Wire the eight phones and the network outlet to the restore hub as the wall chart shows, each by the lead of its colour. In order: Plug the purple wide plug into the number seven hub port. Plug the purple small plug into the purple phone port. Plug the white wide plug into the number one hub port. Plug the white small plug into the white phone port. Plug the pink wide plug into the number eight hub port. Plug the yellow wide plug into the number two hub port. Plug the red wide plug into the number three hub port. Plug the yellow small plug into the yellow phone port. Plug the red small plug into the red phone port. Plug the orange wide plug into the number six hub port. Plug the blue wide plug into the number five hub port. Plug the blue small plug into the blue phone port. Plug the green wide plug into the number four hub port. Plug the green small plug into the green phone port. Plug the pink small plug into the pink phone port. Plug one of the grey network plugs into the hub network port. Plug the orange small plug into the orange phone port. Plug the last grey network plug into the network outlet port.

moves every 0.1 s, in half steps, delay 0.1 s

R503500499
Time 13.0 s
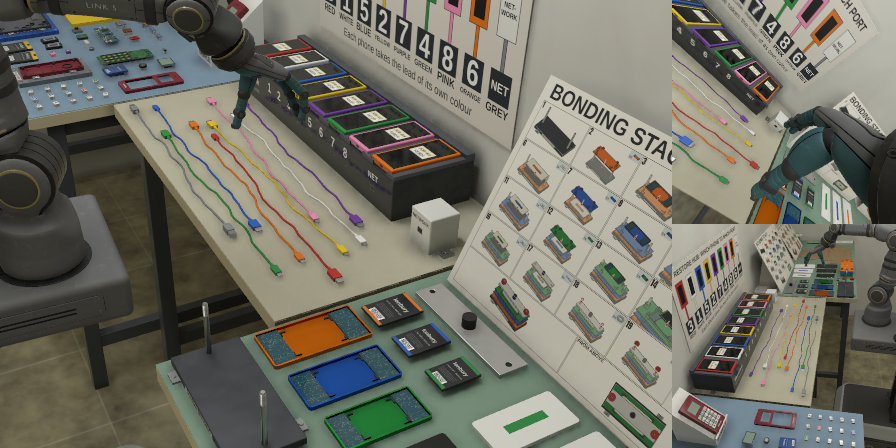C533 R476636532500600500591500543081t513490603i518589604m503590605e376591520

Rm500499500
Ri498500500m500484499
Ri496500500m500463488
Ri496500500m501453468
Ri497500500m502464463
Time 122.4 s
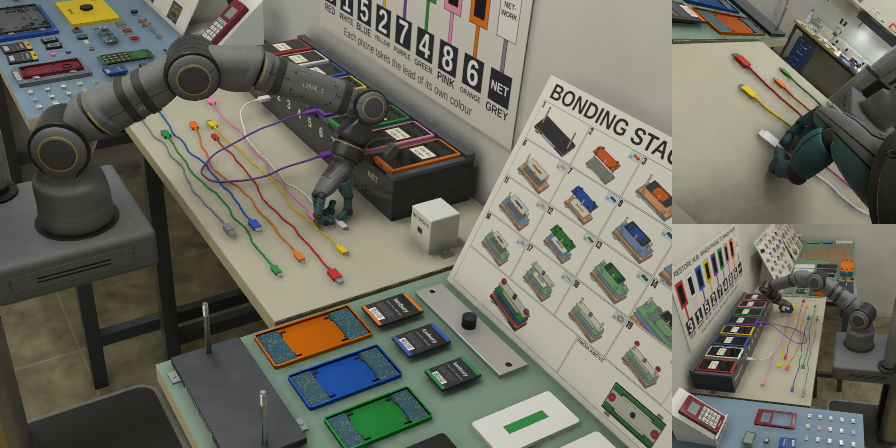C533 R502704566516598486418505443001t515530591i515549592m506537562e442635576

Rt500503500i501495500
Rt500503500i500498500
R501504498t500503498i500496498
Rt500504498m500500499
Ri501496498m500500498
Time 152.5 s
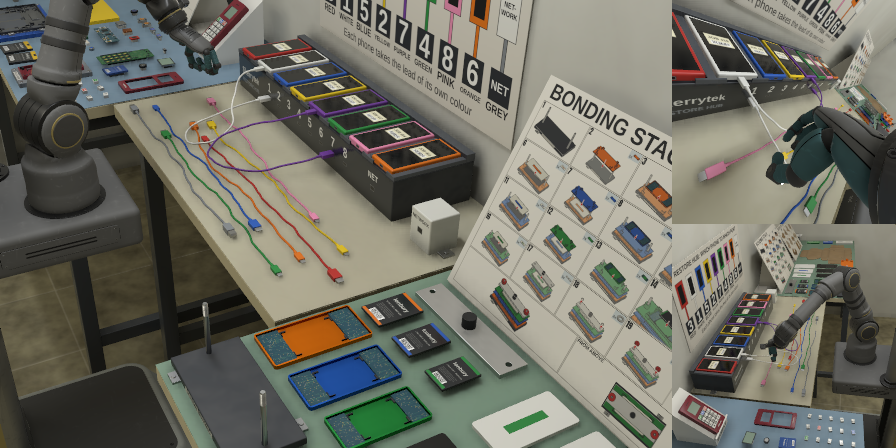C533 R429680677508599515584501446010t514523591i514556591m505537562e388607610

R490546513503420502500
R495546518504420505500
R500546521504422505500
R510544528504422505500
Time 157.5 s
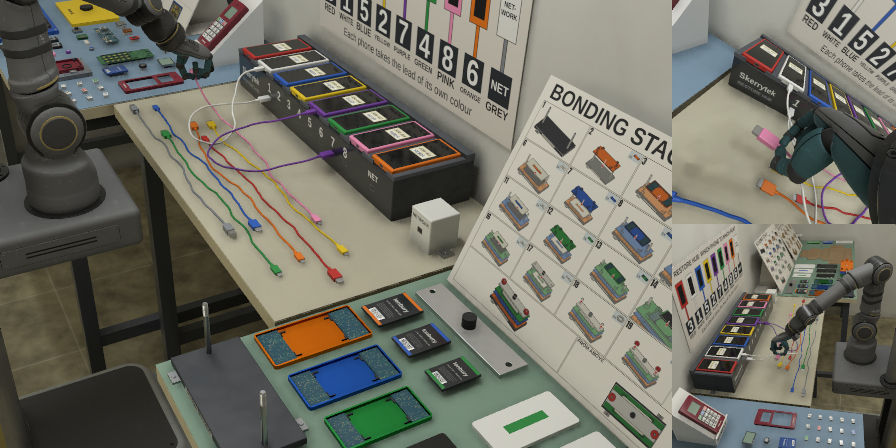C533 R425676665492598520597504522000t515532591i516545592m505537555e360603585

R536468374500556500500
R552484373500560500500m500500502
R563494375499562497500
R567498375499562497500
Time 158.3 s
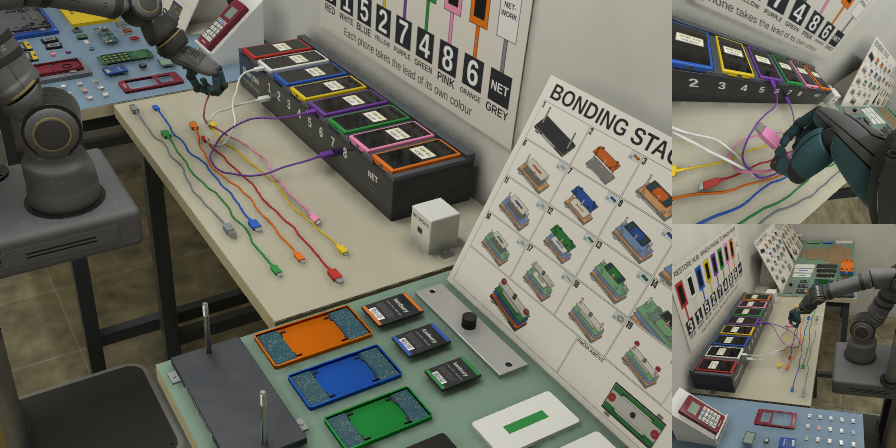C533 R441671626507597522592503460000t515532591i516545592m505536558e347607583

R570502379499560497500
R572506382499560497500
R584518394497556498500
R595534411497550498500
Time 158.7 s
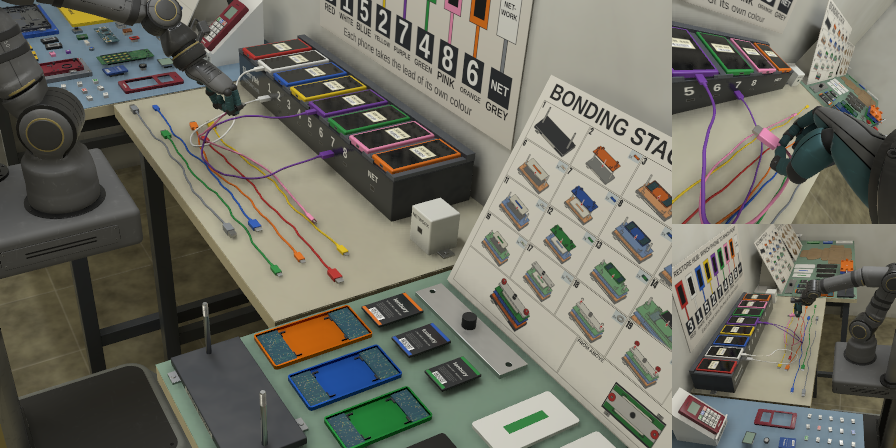C533 R452671605515597519573502431000t515532591i516545592m505536558e352605590

R607552438497538498500
R613566465499528497500
R616576489499518497500
R613582506501512498500
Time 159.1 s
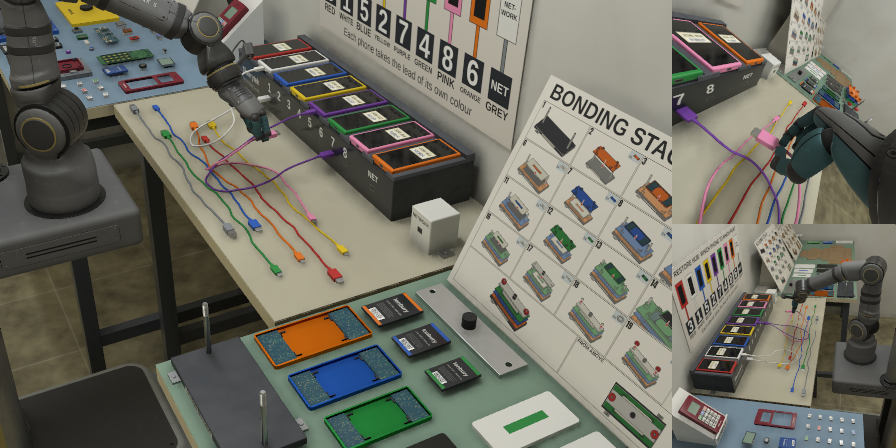C533 R469678593519597513554501416000t515532591i516545592m505536558e374601592

R606580515
R595572519499504497500
R576556519
R558540519499502497500
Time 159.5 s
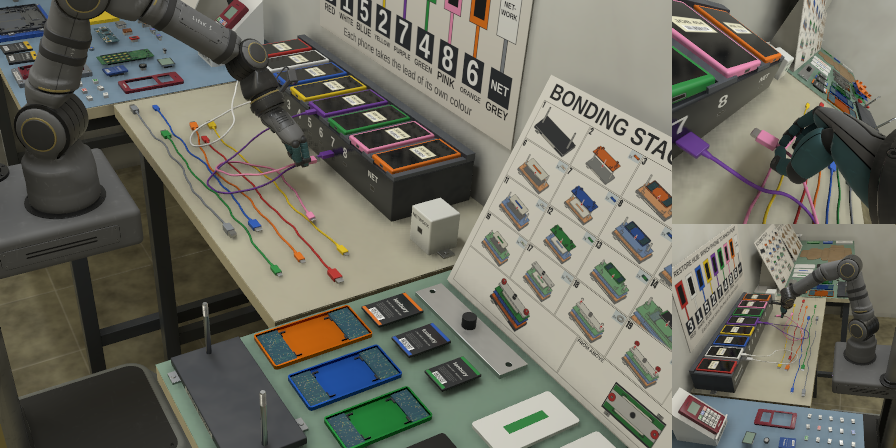C533 R487691595520597512549501413000t515532591i516545592m505536558e399606588

R537524516
R519512511
hold
hold
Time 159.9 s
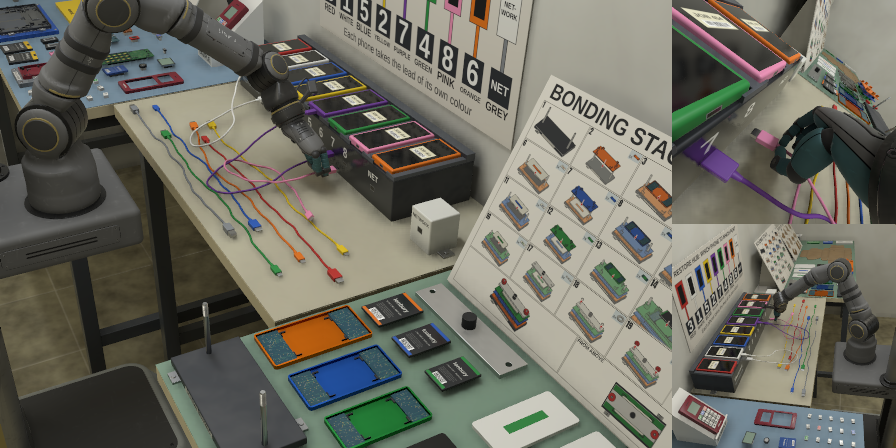C533 R495697598521597511548500412000t515532591i516545592m505536558e408611589

hold
hold
hold
hold
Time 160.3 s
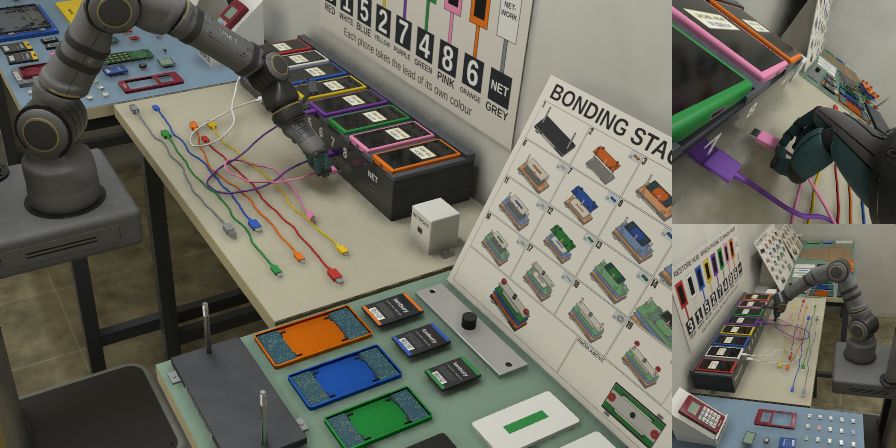C533 R495697598521597511548500412000t515532591i516545592m505536558e408611589

R502502501
hold
hold
hold
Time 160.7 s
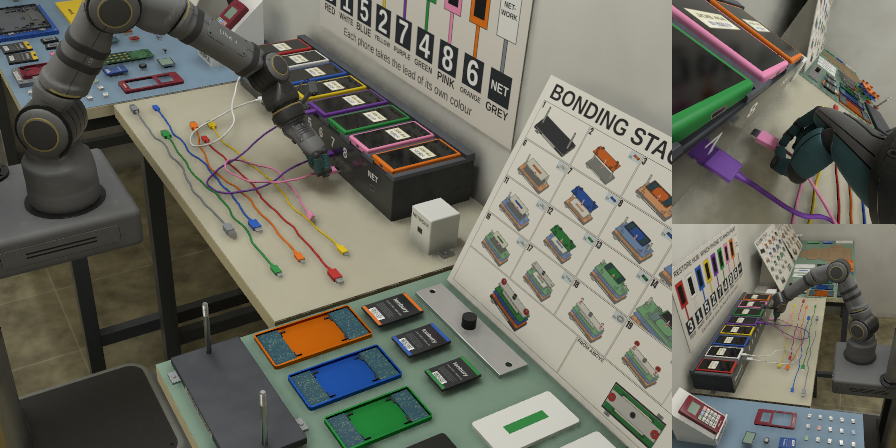C533 R495697598521597511548500412000t515532591i516545592m505536558e408611589

R502494501502500497500
R503490502503500495500m500500501
R503488502504500493500
R503490502504500493500
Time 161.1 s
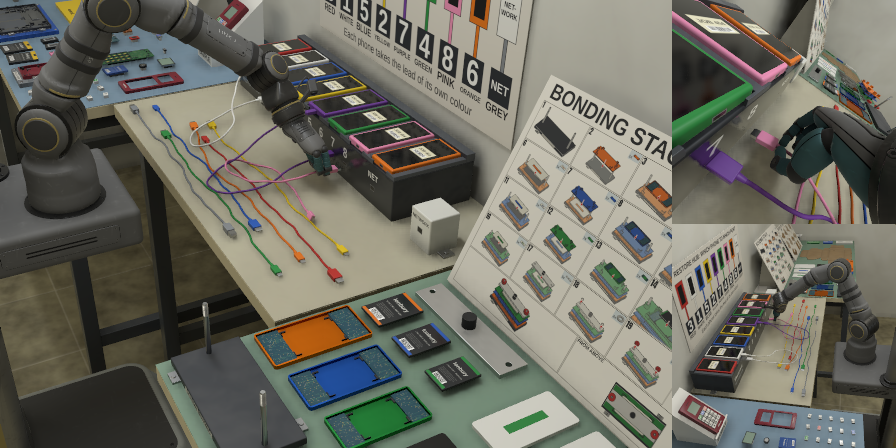C533 R495696598523597512548500412000t515532591i516545592m505536559e408611589

hold
hold
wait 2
R507498504
R515496506
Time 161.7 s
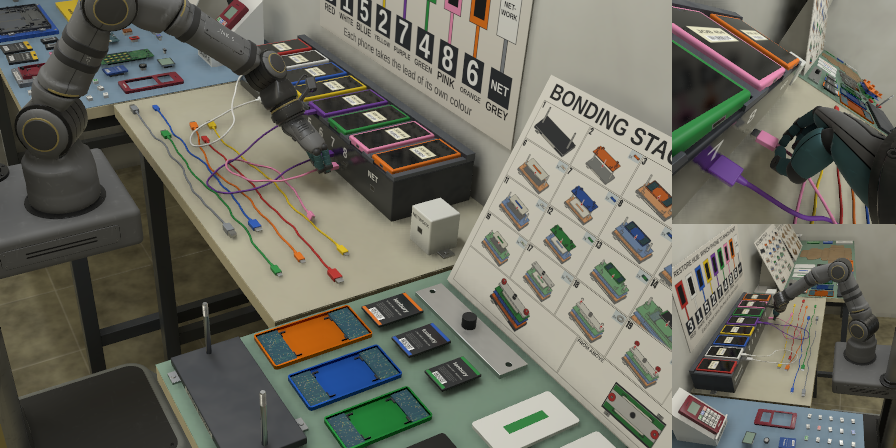C533 R496695598525596514548500412000t515532591i516545592m505536559e407610589

R517496507
R515498506
R509500505501500498500
hold
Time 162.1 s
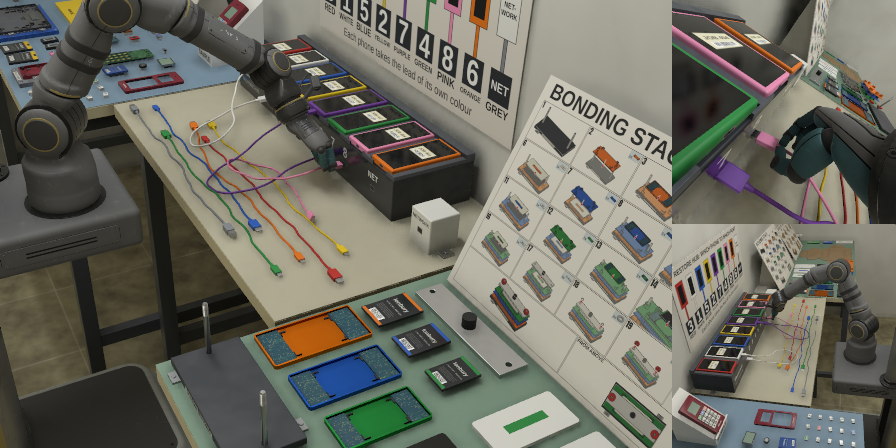C533 R498695599525596514548500412000t515532591i516545592m505536559e408611589

Rt501506497i501494497
hold
Rt501507496i501493496m500500499
hold
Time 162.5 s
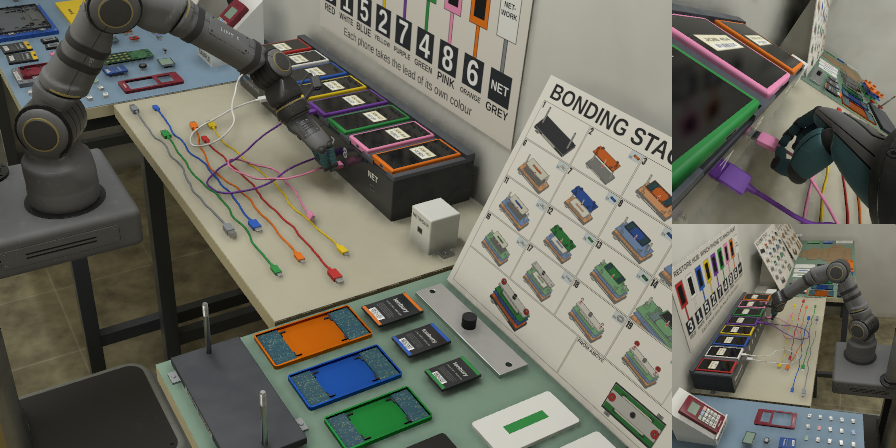C533 R498695600526595514548500412000t514532591i516545592m505536559e408611589

R504502505t501508495i501492495
R505504507
R506506510t502510495i502491495m500500499
R506506510
Rt502511494i502490494
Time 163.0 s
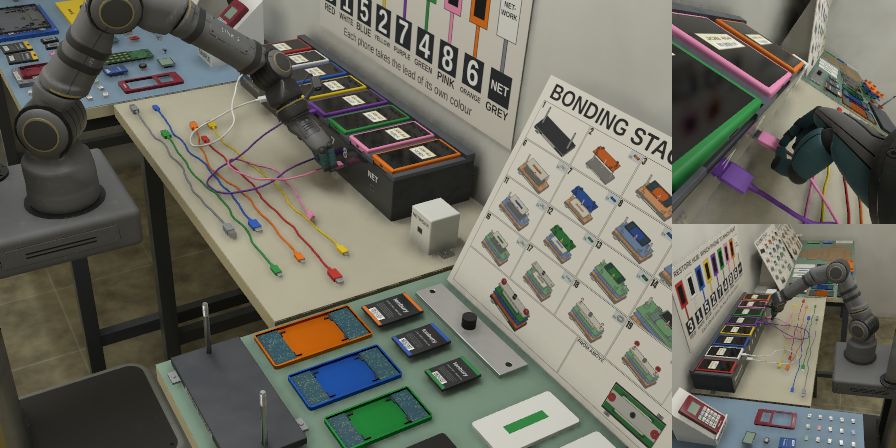C533 R498695600526596514548500412000t514532591i516545592m505536558e409612589

hold
Rt502512493i502489493
Ri502488492m500500499
Rt502513492
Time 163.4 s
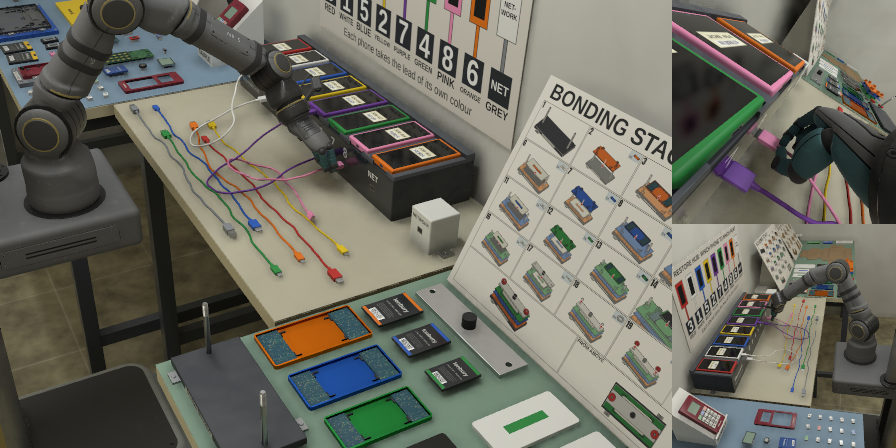C533 R498696600526596514547500412000t514533591i516545592m505536557e409612589

R507500508i502487491
Rt503514491
Ri503486490m500501499
hold
R510500510t503515490i503485490
R516502513
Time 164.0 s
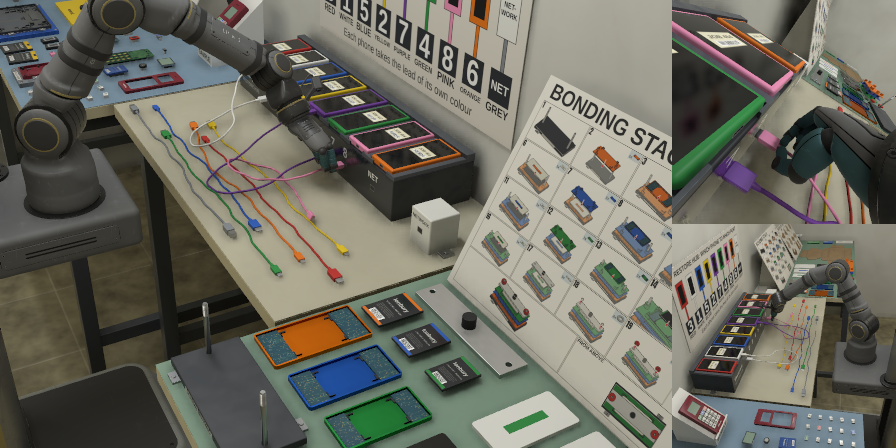C533 R498696600526596514547500412000t514533591i516545592m505537556e409612590

R520502518t504517489i504484489m500500499
R522502519
Rt504517488i504483488
hold
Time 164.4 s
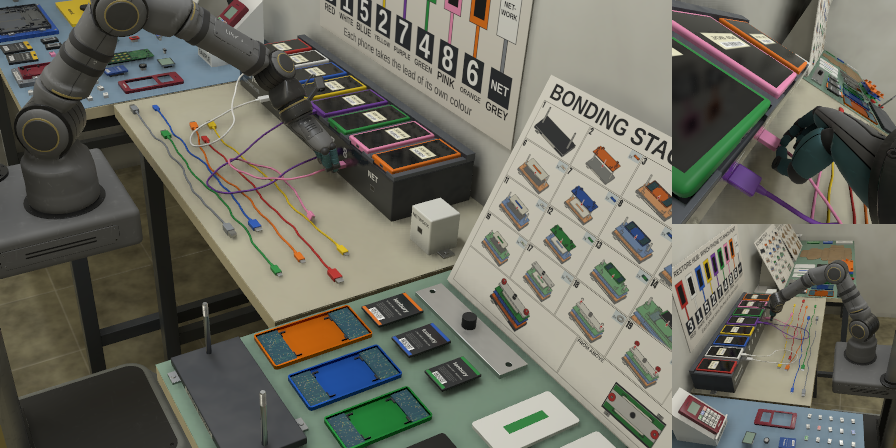C533 R499696601526596514547500412000t513533591i516545592m505537555e411613590

R512500511t504518487i504482486m500500499
R508500507
R504500505t505519486
R503500502t505520486i505481485
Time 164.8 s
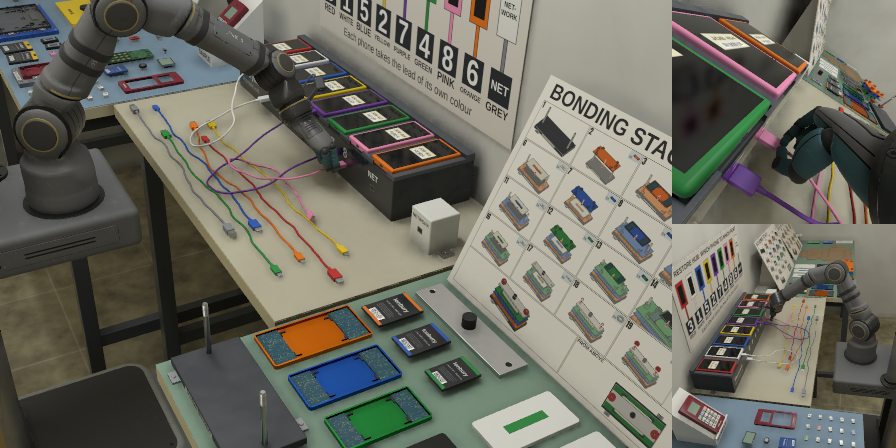C533 R499696601526596514547500412000t513533591i516545592m505537554e411613590

hold
Rt505521485i505480484m500500499
hold
hold
Rt504519486i504482485
